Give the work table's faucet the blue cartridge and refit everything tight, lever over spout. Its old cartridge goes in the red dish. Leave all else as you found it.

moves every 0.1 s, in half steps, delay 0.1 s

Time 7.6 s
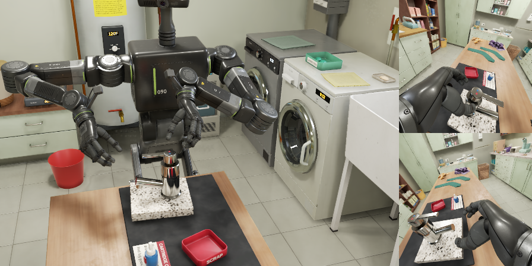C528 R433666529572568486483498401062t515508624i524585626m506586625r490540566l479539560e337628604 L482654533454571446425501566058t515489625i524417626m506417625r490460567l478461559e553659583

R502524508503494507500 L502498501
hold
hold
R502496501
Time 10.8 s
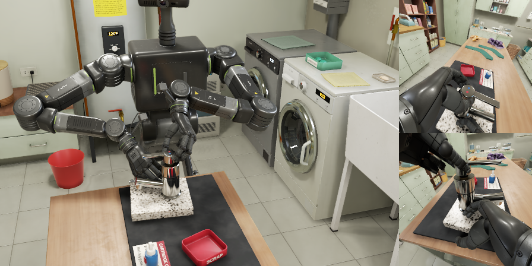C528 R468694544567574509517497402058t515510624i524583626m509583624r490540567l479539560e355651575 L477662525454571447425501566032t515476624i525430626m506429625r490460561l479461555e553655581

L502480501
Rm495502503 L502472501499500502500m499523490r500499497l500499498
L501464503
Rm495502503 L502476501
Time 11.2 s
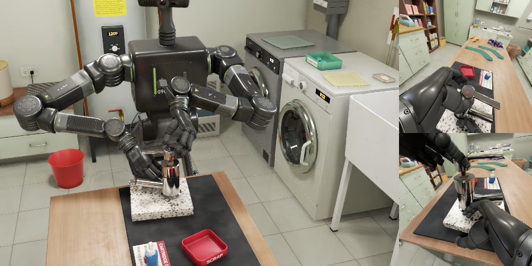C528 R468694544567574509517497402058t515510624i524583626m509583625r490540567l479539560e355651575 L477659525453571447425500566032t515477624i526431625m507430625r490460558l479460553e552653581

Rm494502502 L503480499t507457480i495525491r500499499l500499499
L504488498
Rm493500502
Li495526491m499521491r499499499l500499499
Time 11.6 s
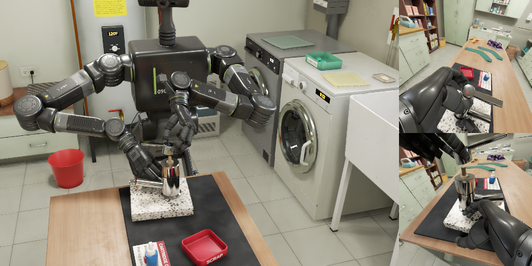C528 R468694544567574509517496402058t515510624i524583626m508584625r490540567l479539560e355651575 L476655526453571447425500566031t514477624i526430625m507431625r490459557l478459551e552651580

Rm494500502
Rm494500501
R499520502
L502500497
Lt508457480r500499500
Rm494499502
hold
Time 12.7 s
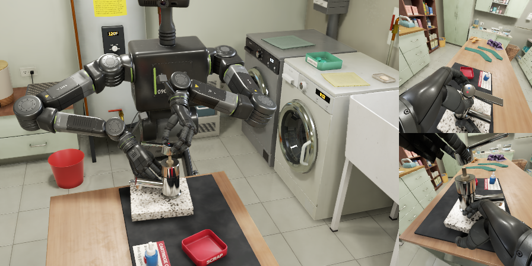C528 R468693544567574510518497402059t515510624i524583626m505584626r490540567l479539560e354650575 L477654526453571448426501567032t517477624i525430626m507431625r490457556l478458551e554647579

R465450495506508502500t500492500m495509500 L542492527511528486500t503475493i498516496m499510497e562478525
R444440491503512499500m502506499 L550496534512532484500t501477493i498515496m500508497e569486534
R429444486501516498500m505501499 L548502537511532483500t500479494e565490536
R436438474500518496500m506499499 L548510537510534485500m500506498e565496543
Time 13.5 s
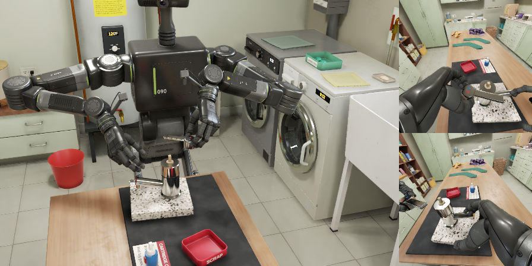C528 R453672536569572499498500400075t515502624i524592626m506592625r490540567l479539560e345637585 L494658538453585478459501591033t517478624i524430626m506432625r490457556l478458551e578645594

R561460460499512497500 L541598528501526498500t501481496e553542581
R547470470499510497500 L535600527500524500500t501482496i498512497
R528482482 L532596525500520500500
R513490494 L522590518500512500500
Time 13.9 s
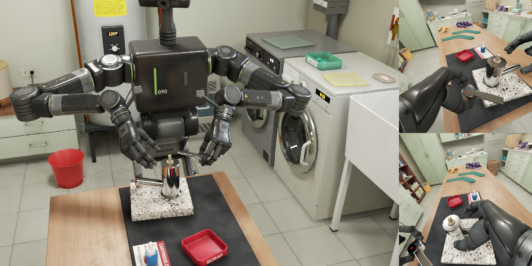C528 R465664526570571492488501401075t515502624i524592626m506592625r490540567l479539560e358640568 L504681545451587490481500598033t516478624i524430626m506432625r490457556l478458551e591656615

L511580509500506500500
L502564504
L499542502
L500526500e500508504
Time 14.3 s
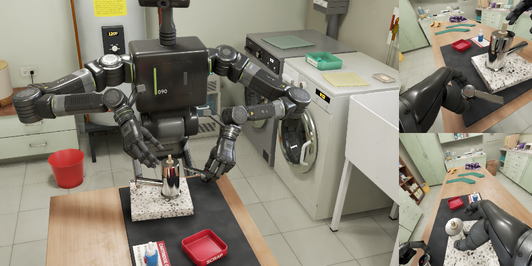C528 R466663526570571492488501401075t515502624i524592626m506592625r490540567l479539560e359640568 L506696547451587493485500599033t516478624i524430626m506432625r490457556l478458551e592661620

L500516500t500486497i499509498m500504499
L502506501t500495500i500503500m500501500
Lt500501500i500499500m500499500
Li499498500m500499500
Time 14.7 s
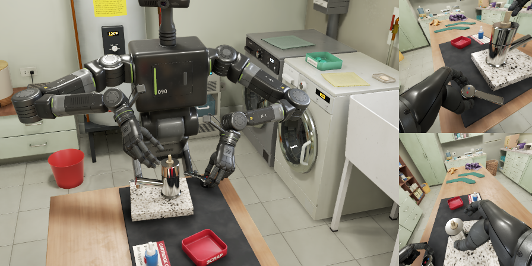C528 R466663526570571492488501401075t515502624i524592626m506592625r490540567l479539560e359640568 L506700547451587492485500599034t516479625i524430626m506431625r490457556l478458551e591663620

Lt501501500i499498500m500498500
Lt501502500i500498500m500497500
Lt500505500i500494500m500494500r500501501l500501501
Lt499510499i500489499m500489500r500503503
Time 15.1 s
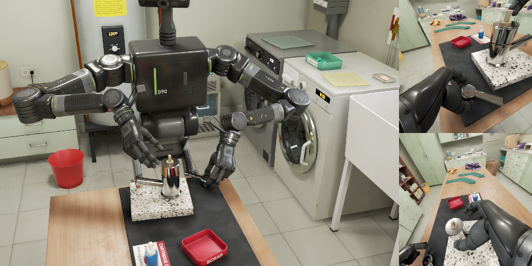C528 R466663526570571492488501401075t515502624i524592626m506592625r490540567l479539560e358640568 L506701547451587492485500599038t516481625i524427626m506429625r490457556l478458551e591663620

Lt499508500i500491500m500490501r500502506l501502505
Lt499504500i500495500l501501503
Ll501501505
Lm500499500r500500502l500501504
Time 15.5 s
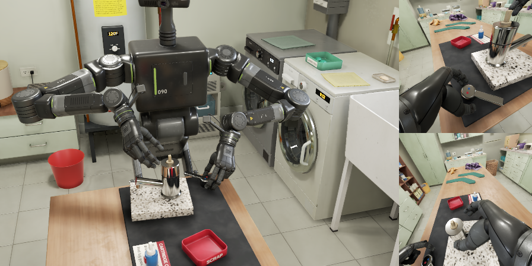C528 R466663526570571492488501401075t515502624i524592626m506592625r490540567l479539560e358640568 L506701547451587492485500599058t515490625i524417626m506417626r490460562l478460555e591663620

Lr500500502l500501504
Lr500500502
Lr500500502
Lr500500502
hold
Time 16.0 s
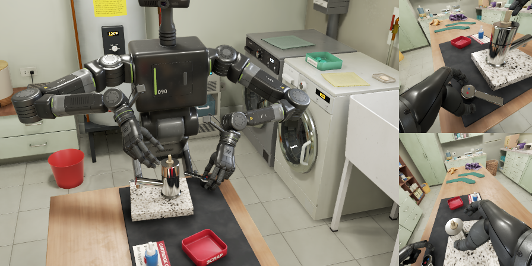C528 R466663526570571492488501401075t515502624i524592626m506592625r490540567l479539560e358640568 L506701547451587492485500599059t515490625i524417626m506417626r490460566l478461559e591663620

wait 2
L500498504
R499500502
hold
L499498502
hold
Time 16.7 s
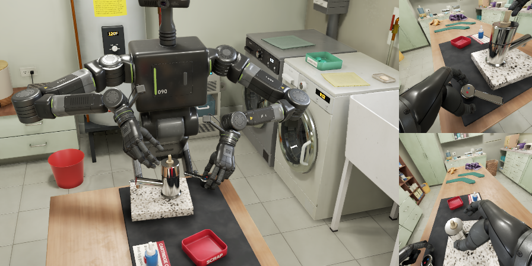C528 R466663526570571492488501401075t515502624i524592626m506592625r490540567l479539560e358640568 L506700547451587492485500599059t515490625i524417626m506417626r490460566l478461559e591663620

hold
R509506501 L505486503
R520516498e517506485 L512472503
R530528498 L523452505
R535534496497502501500t500503500i500498500m500497500 L527436505499500502500
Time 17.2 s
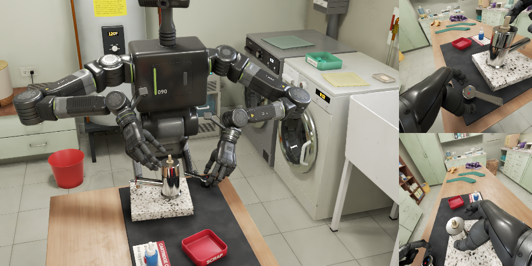C528 R469666525570571492488501401075t515502624i524592626m506592625r490540567l479539560e360641567 L507697547451587492485500599059t515490625i524417626m506417626r490460566l478461559e592661621

R532532499t500505500i500496500m500495500 L512432503498496503500
R524522499t500505500m500495500 L485444498497492508500
R512510500t500505500i500496500m500495500 L446474492498488515500e472516461
Rt500504500i500496500m500495500 L418502484497486517500e451542446
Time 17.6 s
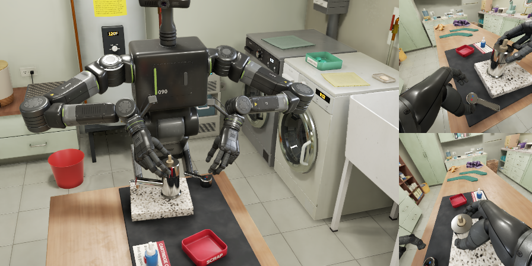C528 R475672524570571491487500401066t515506624i524588626m506587625r490540567l479539560e366646562 L508685547448584489481501598059t515490625i524417626m506417626r490460566l478461559e594656621

Rt500504500i500496500m500495500 L405518483497484517500e436560441
Rt500504500i500496500m500495500 L408520485497484517500e430564449
Rt500504500i500496500m500495500 L423522487495486516500e435558464
Rt500504500i500495500m500495500 L442526492495490511500e447548479
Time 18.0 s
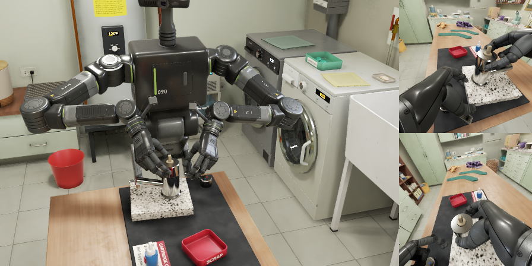C528 R475672524570571491487500401056t515511624i524583626m506581625r490540567l479539560e366646562 L488688543439577481470500595059t515490625i524417626m506417626r490460566l478461559e582667609

Rt500499500i500495500m501500500 L467530496498494506500e469534497
Ri500495500m500501500 L488530500e489520507
Rt501517498i499493499m500491498r500500498l500500498 L501524503
Rt502535492i498484497m499483495r500500497 L504520505
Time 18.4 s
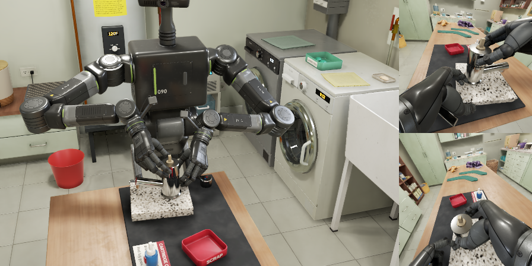C528 R475672524570571491487500401054t515511624i524579626m506580626r490540567l479539560e366646562 L482693541437574477466500594058t515490625i524417626m507417625r490460566l478461559e575674607

Rt504546484i498476494m499477492r500500497l501500497 L502520504
Rt504544485m500477492r500500497
Rt505545485i498473494m500475492r500500497l501501497
Rt505545484r500500497
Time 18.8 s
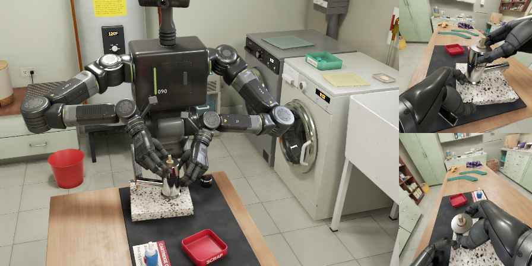C528 R475672524570571491487500401049t515515624i524579625m506579625r490540563l479539557e366646562 L482694542437574476466502594058t515490625i524417626m509417624r490460566l478461559e575675608

R502496501r500500497l500500498 Lm497499502
R502490501r500500497l500500498 Lm496499502
R502482501 Lm496498502
R502472501r500501498l500501498
R500476500 Lm495498503
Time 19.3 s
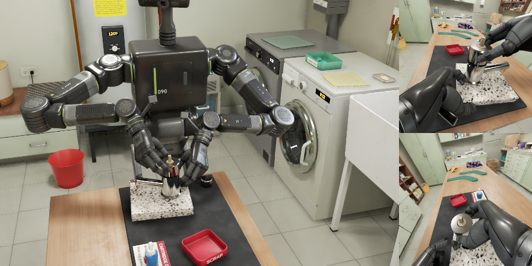C528 R475670525570571491487500401049t515515624i524579626m506579625r490540559l479540553e366645562 L482694542437573475466503594058t515490625i524417626m508417624r490460566l478461559e575675608

R502478501
R502480501r500501499l500501499 Lm494499503
R503488499
R503494499 Lm494498502
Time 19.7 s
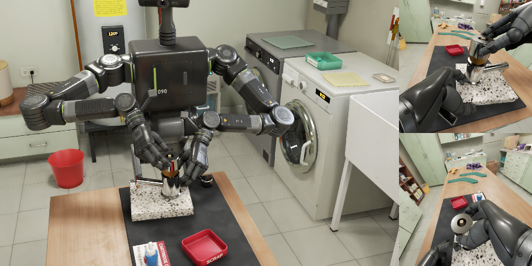C528 R475666525570571490487499401049t515515624i524579626m506579625r490541557l478541552e367643561 L482694542437573475467503594058t515490625i524417626m507417625r490460566l478461559e575675608

Rr499501499
hold
hold
Lm495498501
R500492500t504539488i498479495m500479494r500501499 L503512502
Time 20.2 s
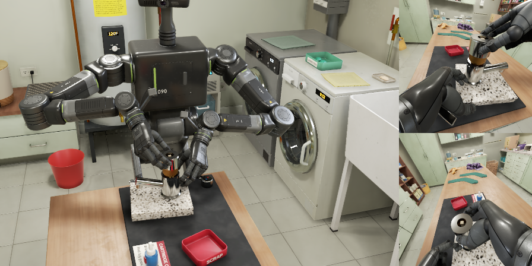C528 R475665525570571490487499401049t515515624i524579626m506579625r490542556l478542551e367643561 L481694542437573475467503594058t515490625i524417626m506417626r490460566l478461559e575675608

R500478500t504533491i498482496m500482495 L503498502
R503456499t503529493i498484497m500484496 L506480502508502495500t500501500i500499500m496496501
R503436499t503526495i498486498m499486497 L511462502506510490500
R482436495t502524495i498487498m499487497 L512452503505518484500i500499500m502499500
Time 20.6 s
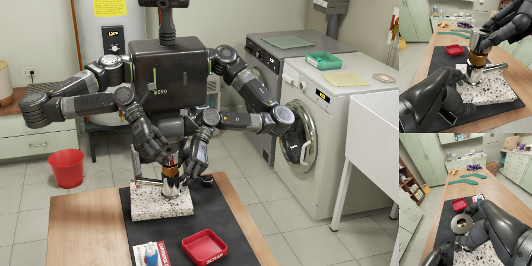C528 R475659524570571491487500401050t515514624i524579625m507578625r490543556l478542551e367641561 L482691542438576478468501595060t515490625i524416626m502414626r490460566l478461559e575674607

R444456488t502523496m500488497 L514458504505522477500m504501499
R412480482500502500500t502522496i499488498 L512468503504526474500m504502499e515438472
R395498479500504500500t501521497m500489498 L511472502504528474500e513438475
R396516477i499489499m500490498 L512474503503528476500e510444480
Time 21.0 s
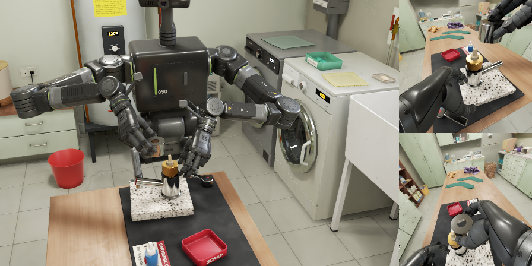C528 R462652521570571490486500401050t516513624i524578625m506578625r490543556l478542551e359636567 L485684542449585490485502599061t515491625i524416626m506415625r490460566l478461559e578663601

R401532478499504502500t501521497i499490499 L515474502500528477500
R413554481t501521497 L517474503498530480500
R425572484 L518472502499532483500
R437586487502502501500t501520497 L518474502497534486500
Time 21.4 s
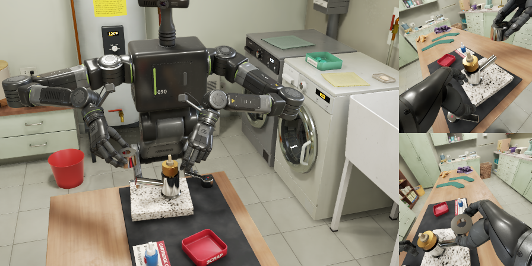C528 R439663516569571488484499401050t515513624i524578626m507578625r490543556l478542551e343634588 L489678543464593501510502600061t515491625i524416626m506415625r490460566l478461559e581650598

R442590487 L517474503494536491500
R448592489500502500500 L517476503494536494500
R453592489 L517476503495536497500
R462592493500502500500 L517476503493538496500
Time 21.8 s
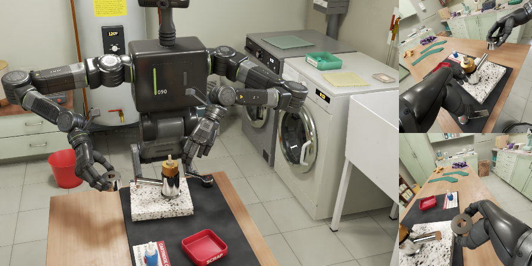C528 R429680513569571488483500401050t515513624i524578626m507578625r490543556l478542551e341634593 L492674544470595506533505594061t515491625i524416626m506415625r490460566l478461559e584646600

R479584496 L515476502492536497500
R493570500 L512478500492536497500
R500552500 L510480499492536497500e501484498
R502532501 L507480500492536497500
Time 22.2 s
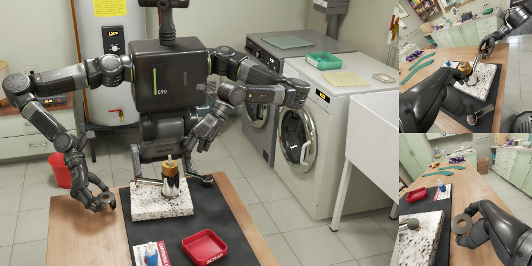C528 R425697513569571488483500402050t515513624i524578626m507578625r490543556l478542551e341637593 L495670544474596509557508582061t515491625i524416626m506415625r490460566l478461559e586643601

R502520501499502502500 L504480498493538496500
R502510501t500510499i499495499m500495499 L499482494495538497500
Rt500501500i500499500m500499500 L495482492495538497500
Rt500499500i500501500m500501500 L494486491492536497500
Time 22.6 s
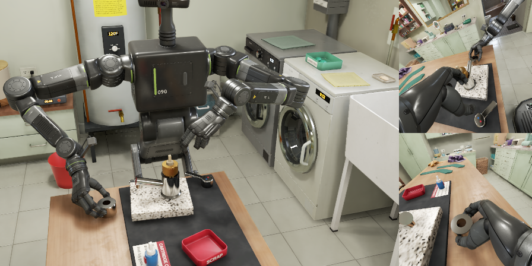C528 R425702512569571487482499402051t515512624i524578625m507578625r490543556l478542551e342639592 L495666542479597511577510563061t515491625i524416626m506415625r490460566l478461559e584641599

Rt500499500i500502500m500502500 L490488489492536497500
Rt500499500i500502500m500503500 L487488487493536496500
Rt500498500i500503500m500503500 L484488485493536496500
Rt500493500i500508500m500508500r500499504l501498502 L482490484492536497500
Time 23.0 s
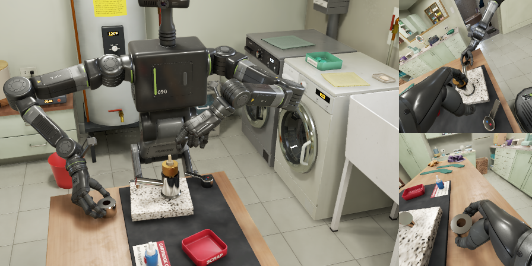C528 R425702512569572487482499402056t516510624i524581626m507581626r490543556l478542551e342640592 L492663540484598511591510540061t515491625i524416626m506415625r490460566l478461559e578641593

Rt500491500i500511500m500511500l500499503 L482492484492536497500
Rt499494500r500498507l500498506 L479490484493536496500
L479490484493536496500
Rr500501503l500500503 L479490484493536496500
